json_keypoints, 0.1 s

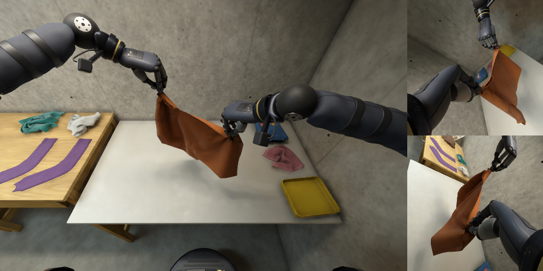R 459 -85 469, 21 3 -98, 56 81 14, 0, tips 15 37 125, 21 52 126, 6 51 125, -13 47 122, -27 49 109. L 571 145 555, 19 -20 -96, -1 98 -21, 0, tips 12 -44 124, 22 -49 125, 5 -50 127, -13 -47 121, -28 -49 109. Base. Head 0 49. Camera 111 0 838, 67 0 -74, 0 -100 0
{"right": {"points": [434.2, -89.2, 586.4, 453.3, -93.6, 467.5, 464.5, -77.3, 470.4], "thumb": [15.1, 37.2, 124.7], "index": [21.3, 51.6, 126.1], "middle": [5.8, 51.4, 125.4], "ring": [-12.7, 47.1, 122.0], "little": [-27.1, 48.9, 108.9]}, "left": {"points": [548.3, 169.3, 670.4, 570.9, 154.7, 553.0, 571.2, 135.2, 557.2], "thumb": [12.2, -44.2, 123.6], "index": [21.8, -49.2, 125.3], "middle": [4.9, -49.6, 127.0], "ring": [-12.8, -47.1, 121.2], "little": [-28.0, -49.4, 109.1]}, "base": [0.0, 0.0, 0.000], "head": [-0.001, 0.850]}

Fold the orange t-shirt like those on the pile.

{"right": {"points": [448.4, -89.0, 581.2, 466.0, -93.4, 462.2, 477.3, -77.1, 464.9], "thumb": [20.6, 76.0, 104.1], "index": [18.7, 28.5, 115.0], "middle": [5.0, 40.4, 119.5], "little": [-27.5, 49.5, 108.9]}, "left": {"points": [563.3, 169.3, 663.7, 584.4, 154.6, 546.1, 584.7, 135.1, 550.3], "thumb": [20.4, -79.1, 103.4], "index": [18.3, -27.6, 115.0], "middle": [4.7, -36.4, 119.7], "ring": [-12.8, -47.0, 121.1]}, "base": [-3.9, 0.0, 0.000]}
